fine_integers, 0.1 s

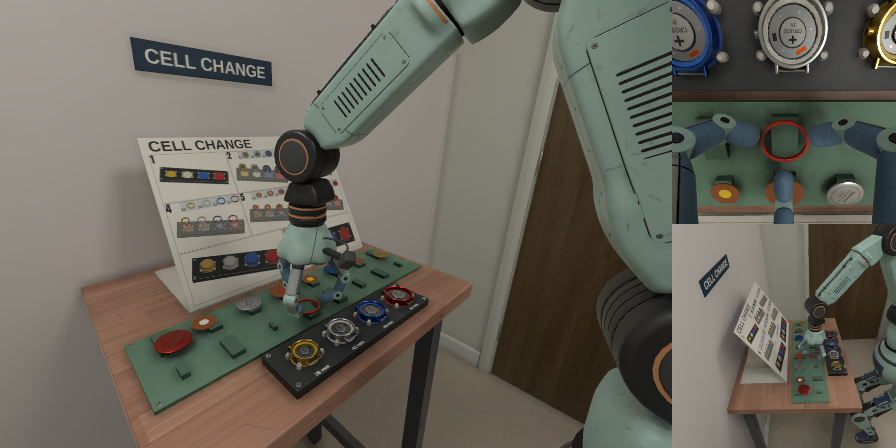R 384 103 881, 1 0 -100, 51 86 1, 47, tips 0 -32 132, 27 16 132, -27 16 132. Base. Camera 27 396 1179, 67 -67 -31, -70 -71 3
38376,10274,88087,8202,30256,84,4697,0,-3161,13239,2704,1592,13211,-2738,1551,13237,0,0,0

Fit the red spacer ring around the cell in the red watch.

38376,10272,87522,8202,30256,83,4697,0,-3151,13189,2710,1603,13203,-2742,1563,13229,-19,-9,1
